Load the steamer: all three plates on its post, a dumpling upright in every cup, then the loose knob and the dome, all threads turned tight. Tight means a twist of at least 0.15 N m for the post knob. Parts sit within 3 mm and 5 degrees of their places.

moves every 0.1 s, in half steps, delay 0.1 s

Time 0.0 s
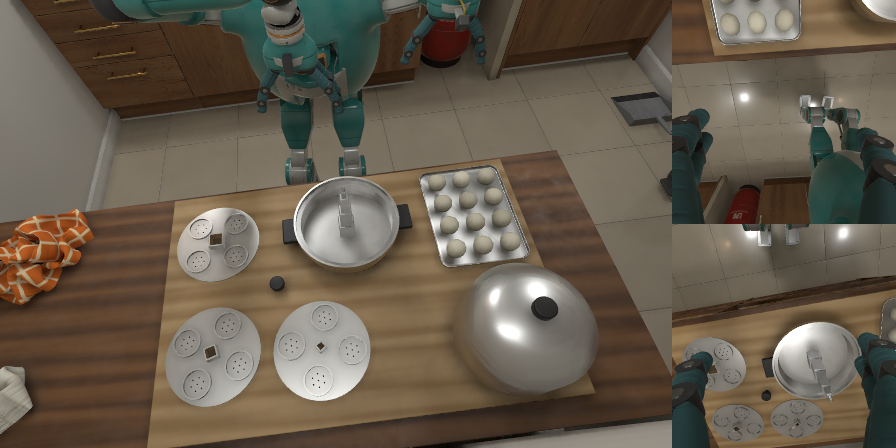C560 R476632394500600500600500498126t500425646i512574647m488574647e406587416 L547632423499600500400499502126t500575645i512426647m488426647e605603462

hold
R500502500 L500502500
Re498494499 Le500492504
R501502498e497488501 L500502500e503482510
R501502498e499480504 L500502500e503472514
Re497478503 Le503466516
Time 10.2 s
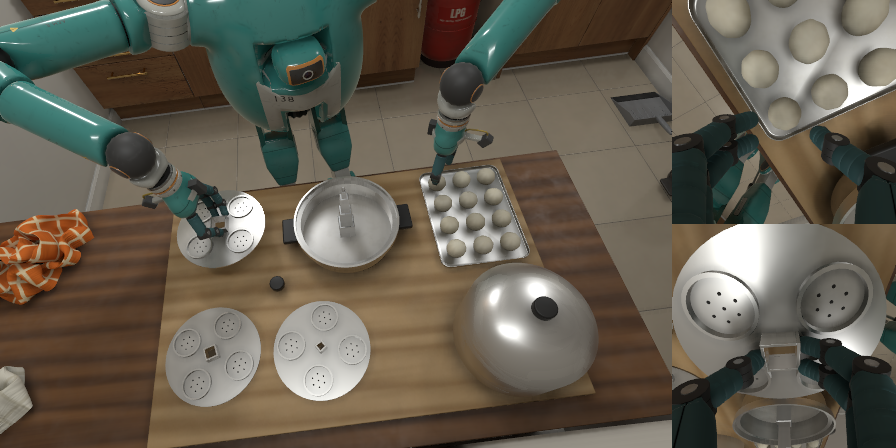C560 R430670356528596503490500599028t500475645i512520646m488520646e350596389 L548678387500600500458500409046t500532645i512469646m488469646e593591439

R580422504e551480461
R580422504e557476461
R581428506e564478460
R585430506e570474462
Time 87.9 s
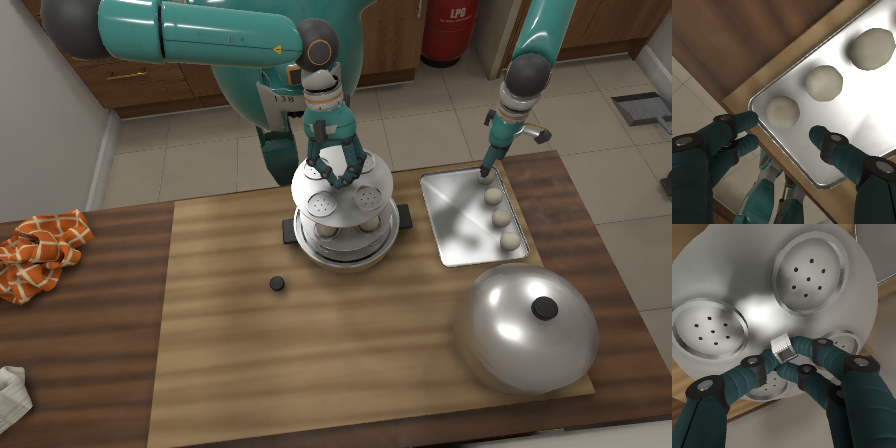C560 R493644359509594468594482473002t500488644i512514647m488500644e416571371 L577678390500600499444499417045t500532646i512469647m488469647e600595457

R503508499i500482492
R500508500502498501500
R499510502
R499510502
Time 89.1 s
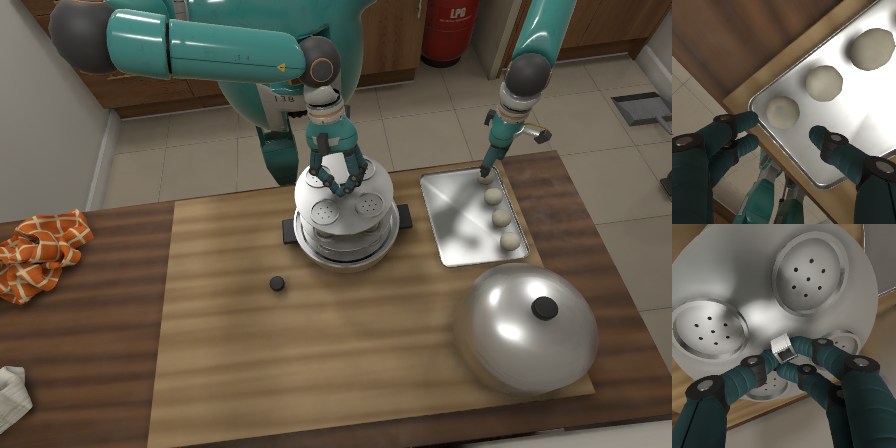C560 R494651359509595471595483475002t500488644i512514647m488500644e417575369 L577678390500600499444499417045t500532646i512469647m488469647e600595457

R500510500
R500510500
R500510500
R500510500
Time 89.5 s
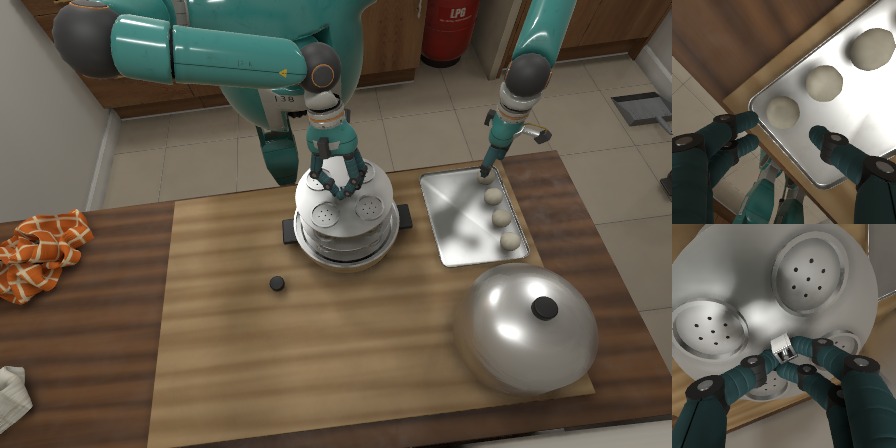C560 R494654358509595471595483475002t500488644i512514647m488500644e417576369 L577678390500600499444499417045t500532646i512469647m488469647e600595457

R500508500
R500506500
R500504500
hold
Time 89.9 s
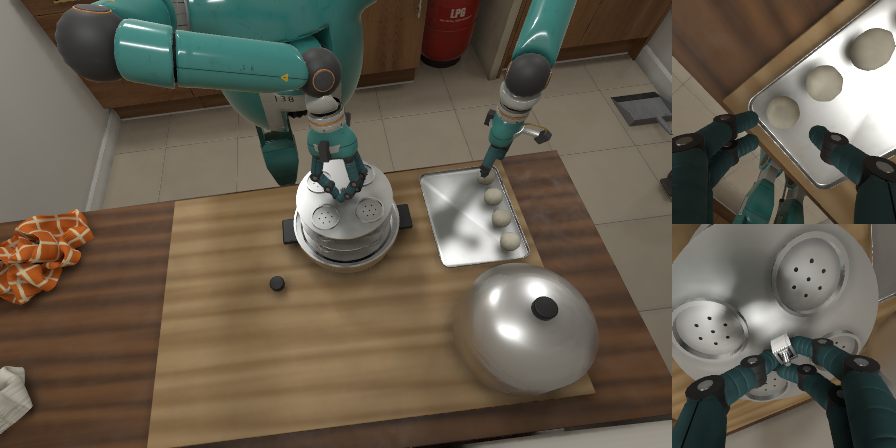C560 R494655358510595471595483475002t500488644i512514647m488500644e418577368 L577678390500600499444499417045t500532646i512469647m488469647e600595457

R500498500
hold
Rt500512495i500481491m500498500
hold
hold
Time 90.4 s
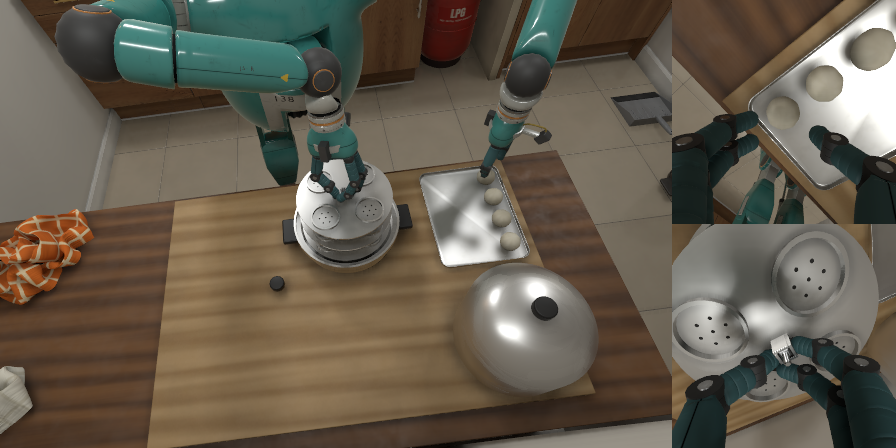C560 R494655358509595471595483475002t500488644i512514647m488500644e418577368 L577678390500600499444499417045t500532646i512469647m488469647e600595457

hold
Rt500510496i500485493 L500512500
R500502500t500504499i500494498m500499500 L500526500
Rt500499500i500501500m500501500 L501540498
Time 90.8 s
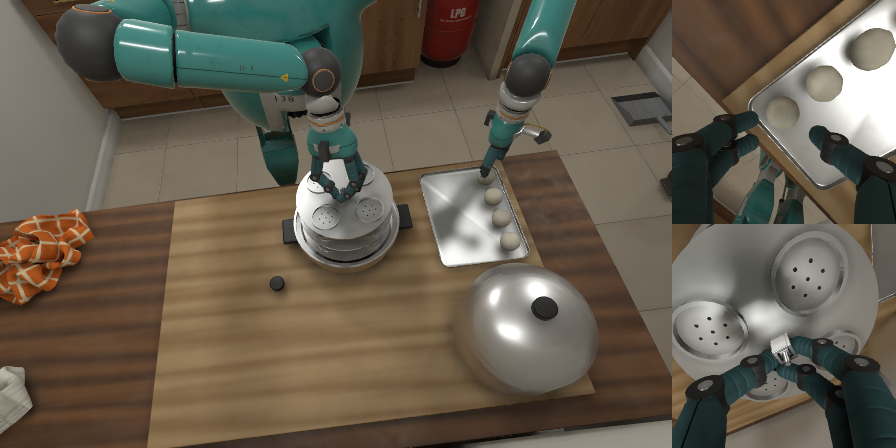C560 R494655358509595471595483475003t500487645i512514647m488500644e418577368 L577679390500600499444499417045t500532646i512469647m488469647e600595457

Rt500498500i500502500m500502500 L501546498t500495500i500505500m500504500
Rt500497500i500503500m500504500 L500538500t500494500i500506500m500505500
Rt500495500i500503500m500505500 L500524500m500505500
Rt500490500i500507499m500518501 L500510500t500494500i500506500m500505500
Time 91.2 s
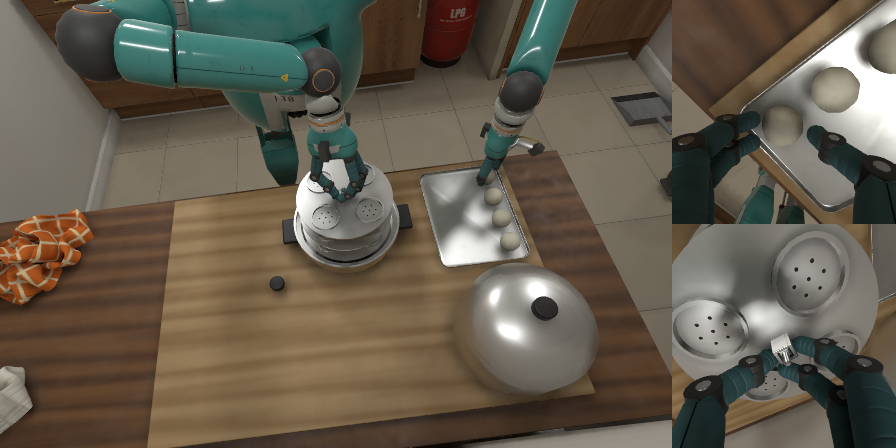C560 R494655358509595471595483475006t500486644i512516647m488502644e418577368 L577688389500600499444499417039t500528646i512472647m488472647e600599454

R500498500t500489501i500504500m500516502 Lt500494500i500506500m500505500
R500490500t500488502i500502500 Lt500499499i500501499m500505500
R498478499t500491502m500506501 Lt500497499i500503499m500501500
R493464495t500498501 Lt500495498i500504498m500502499
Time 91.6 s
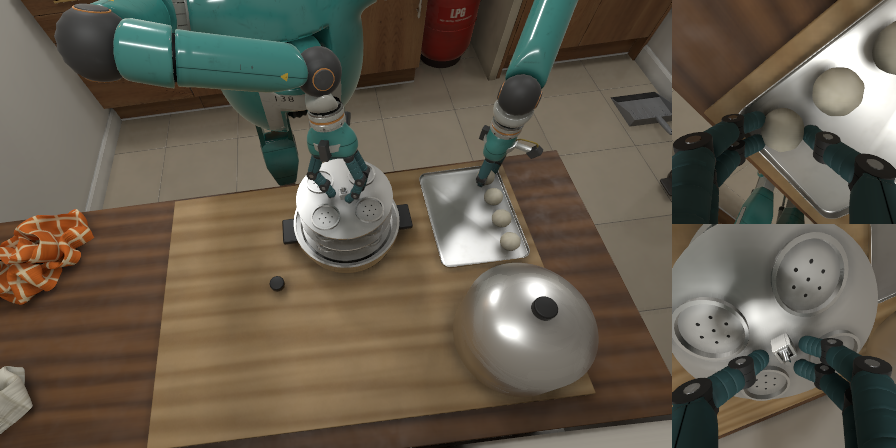C560 R494654358509595471595483475026t500476645i512521647m488517646e417577369 L577689389500600499444499417032t500525646i512476647m488476647e600599454

R486458486502496501500t500498500i500506500m500508501 Li500504499m500501499
R465464468505488504500t500498500i500508500m500509501
R444478449508482507500m500508500
R429490438510478508500e429512495
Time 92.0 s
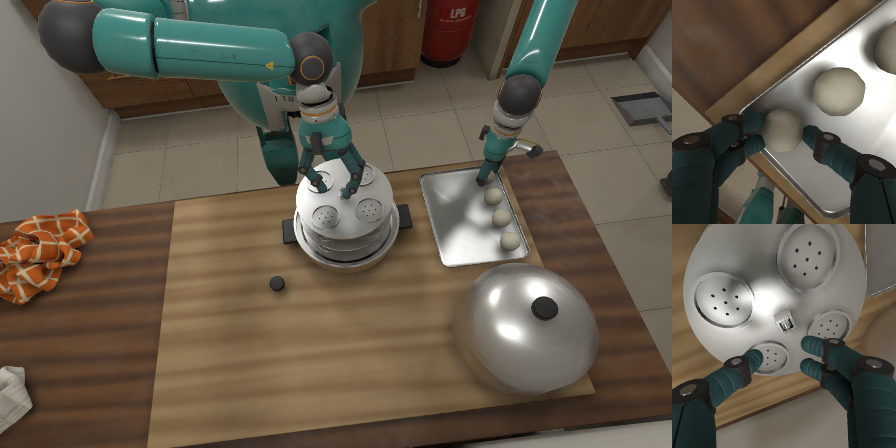C560 R488646354509596474597485480038t500471646i512526647m488525647e408576369 L577689390500600499444499417031t500524645i512476647m488476646e600599454

R424500434512476509500e433516497
R426516436514476509500e443528494
R431532438512474509500e456534492
R439554446512472509500e470542489
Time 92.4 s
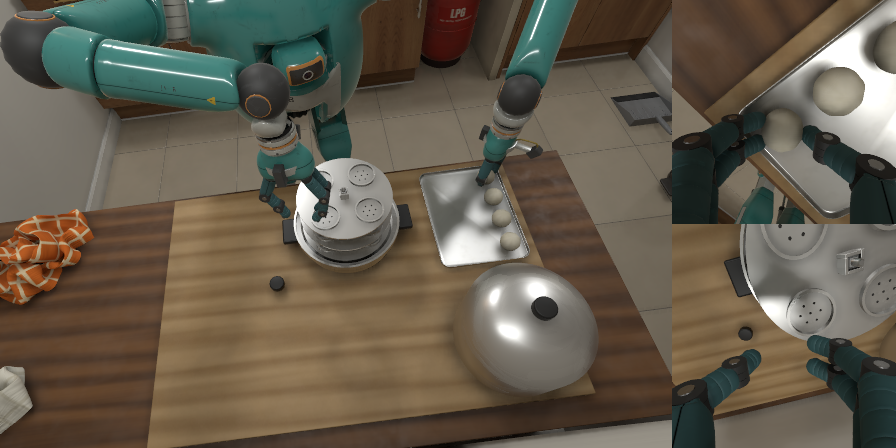C560 R474647342508598483599491495041t500470646i512529647m488528647e398579368 L577689389500600499444499417030t500524645i512476647m488476646e600599454

R449570453512474509500e483544487
R460584464512476509500
R469588469512476509500
R473582475508478507500
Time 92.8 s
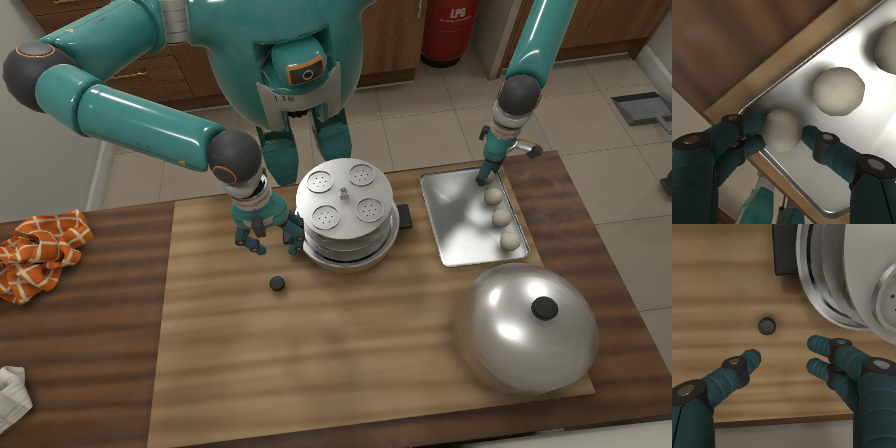C560 R461664331503600495599497516041t500470646i512529647m488528647e393592365 L577689389500600499444499417030t500523645i512476647m488476646e600599454

R477572481506484507500
R487552489503490503500
R494534493
R499516497500498500500
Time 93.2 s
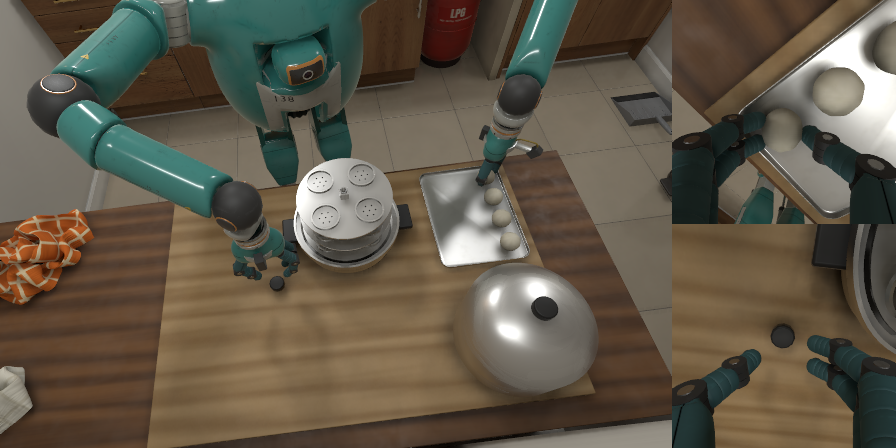C560 R457677328500600500597500526041t500470646i512529647m488528647e394599363 L577689389500600499444499417030t500523645i512476647m488476646e600599454

Re504496500
hold
hold
L500488500
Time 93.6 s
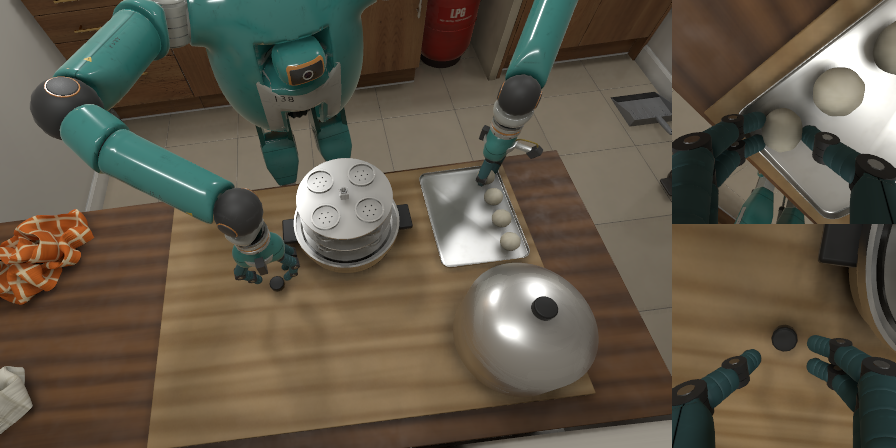C560 R457679328500600500596500527041t500470646i512529647m488528647e395599363 L577689389500600499444499417030t500523645i512476647m488476646e600599454

L498472499
L490450498
L475436493500502500500
L451432488
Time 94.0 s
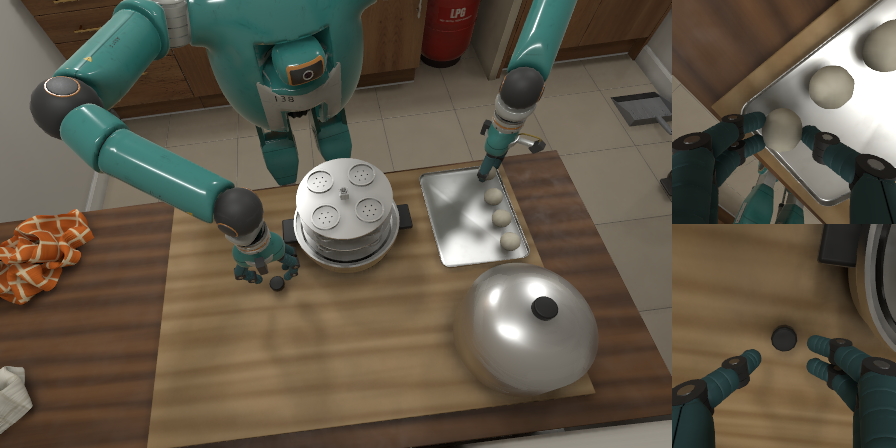C560 R457679328500600500596500527041t500470646i512529647m488528647e395599363 L576683389500600499444499417030t500523645i512476647m488476646e600597455

L430436483e489478472
L418440480e484478458
L414446479t500498500m500503500e480480450
L412450478500500500500e477480447
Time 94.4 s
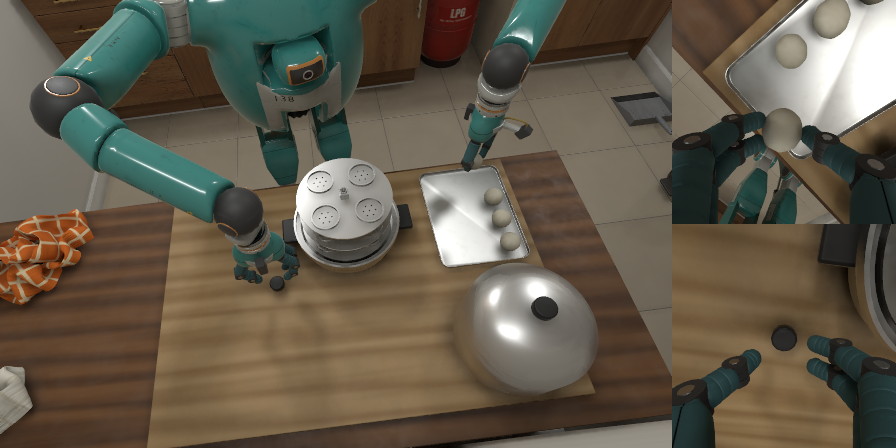C560 R457679328500600500596500527041t500470646i512529647m488528647e395599363 L560668386500600499443499418030t500523645i512476647m488476646e597592447

L412448478e471474445
L411448480e466476441
L411450480t500496499
L412450478
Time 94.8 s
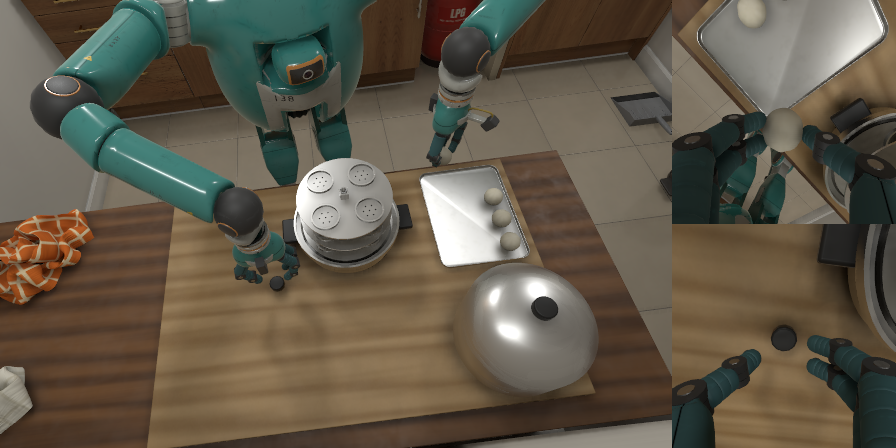C560 R457679328500600500596500527041t500470646i512529647m488528647e395599363 L540656382500600499443499418030t500524646i512477647m488477647e590587435

R500498500 L412450478
L410460477
L406468476
L400478476e430478436
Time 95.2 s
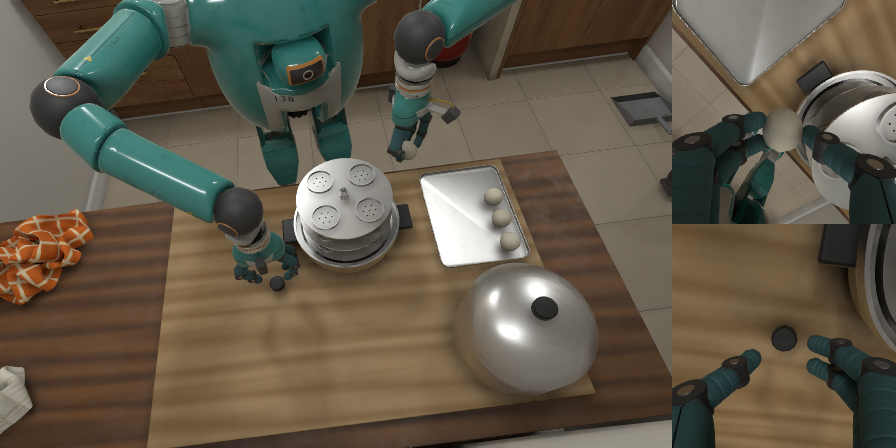C560 R457679328500600500596500527041t500470646i512529647m488528647e395599363 L523647378500600499443499418029t500524646i512477647m488477647e582583425

L398486475
L400494476
L402500477
L408500479
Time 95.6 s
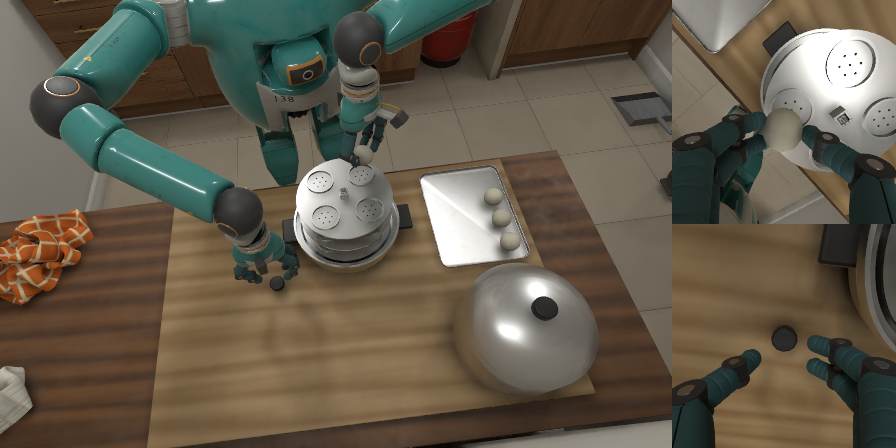C560 R457679328500600500596500527041t500470646i512529647m488528647e395599363 L501644373500600500443500418029t500524646i512477647m488477647e566580411

L418500480
L439500486
L463500491
L484500496
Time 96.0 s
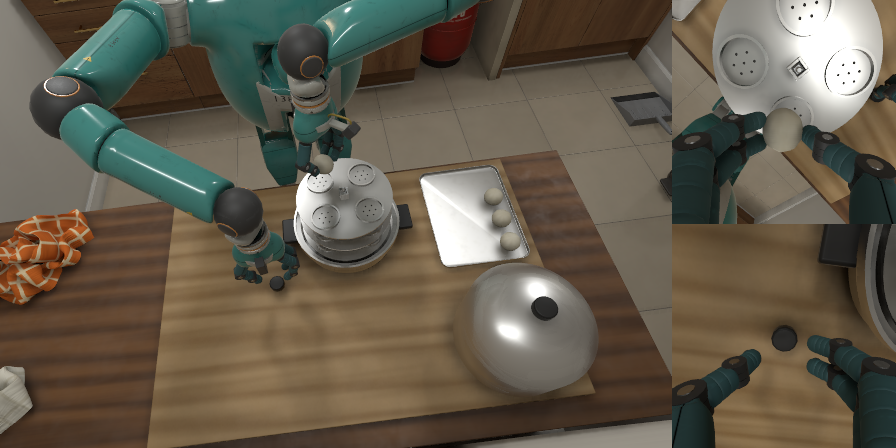C560 R457679328500600500596500527041t500470646i512529647m488528647e395599363 L484644370500600500443500418029t500523646i512477647m488477647e551580403

L496500499
hold
hold
L502510501
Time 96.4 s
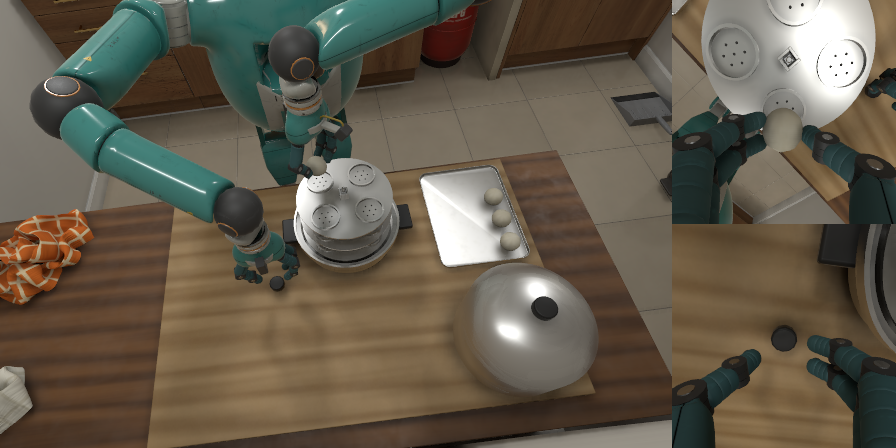C560 R457679328500600500596500527041t500470646i512529647m488528647e395599363 L482644369500600499443499418029t500523646i512477647m488477647e549580402

L503522499
L503536499
L502542501t500497499e501512496
L502532501t500499500i500501500m500501500
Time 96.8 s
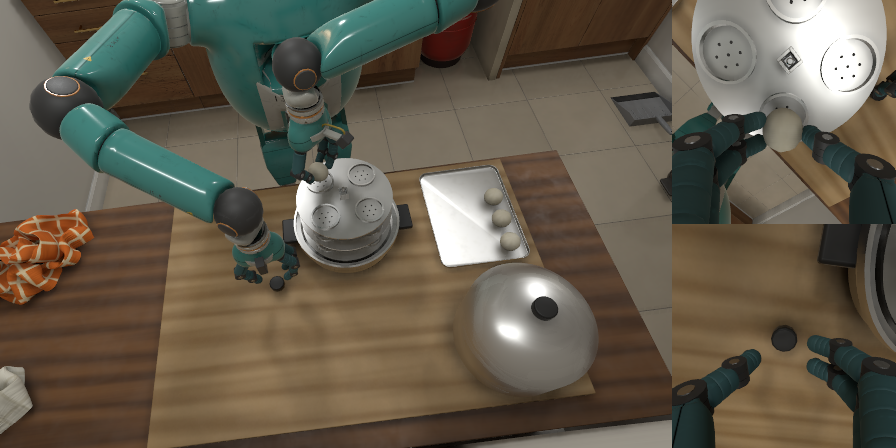C560 R457679328500600500596500527041t500470646i512529647m488528647e395599363 L482651369500600500443500418029t500523646i512477647m488477647e549583401

L501516498t500501500i500499500m500499500
L500510500t500502500i500498500m500498500
Lt500504500i500496500m500496500
Lt500503500
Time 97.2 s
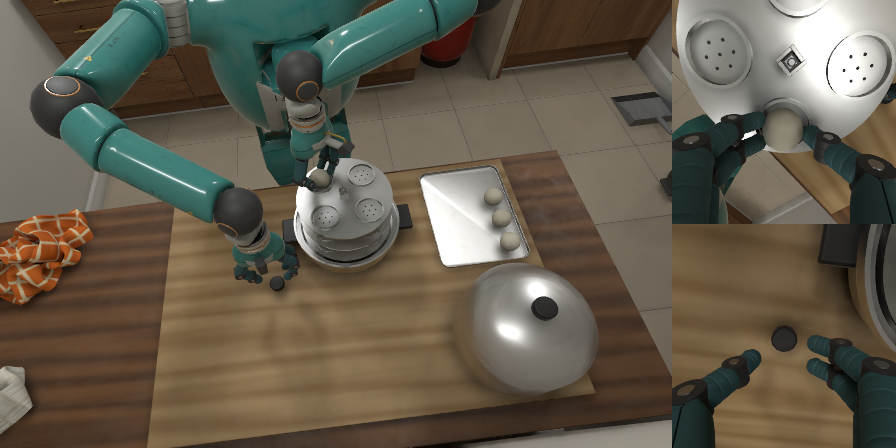C560 R457679328500600500596500527041t500470646i512529647m488528647e395599363 L482654369500600499443499418035t500526646i512474647m488475647e549584401

Li500498500m500498500
L500498500t500504500i500497500m500497500
L500488500t500505500i500496500m500496500
L502476501m500496500
L506462500
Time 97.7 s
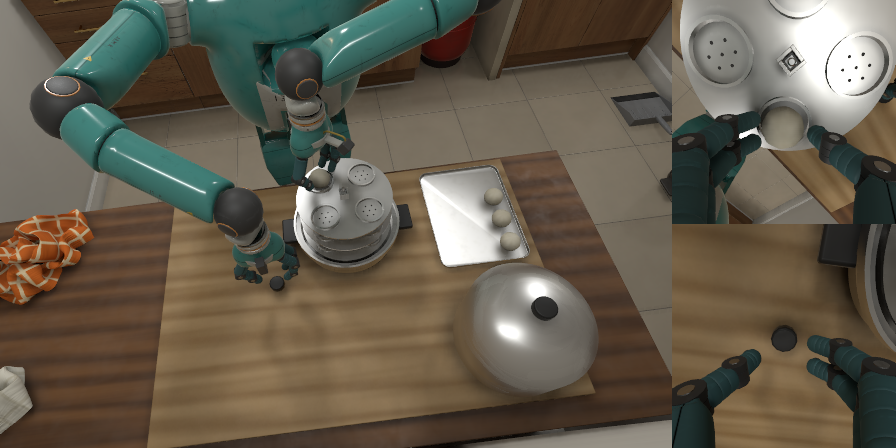C560 R457679328500600500596500527041t500470646i512529647m488528647e395599363 L482652369500600499443499418043t500531646i512470647m488471647e549584401

L515454501
L541460504
L568474506
L591488508
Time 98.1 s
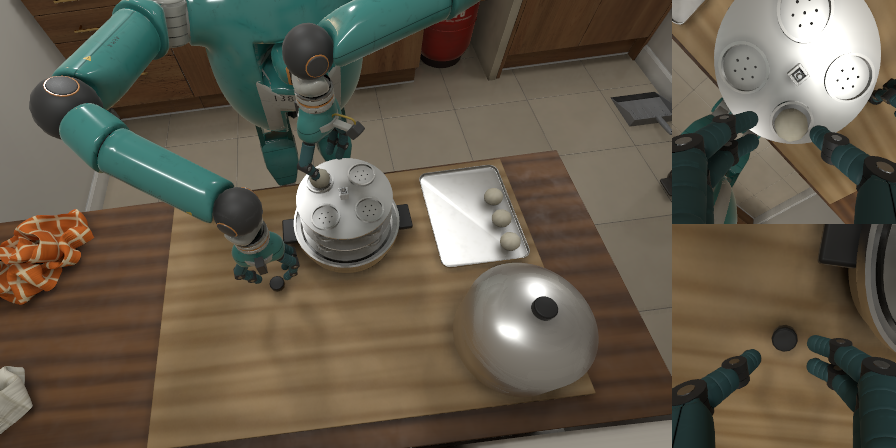C560 R457679328500600500596500527041t500470646i512529647m488528647e395599363 L489643369500600499443499418046t500532646i512469647m488469647e553580404

L600496507
L604500508
L601500510
L601500510e562502557
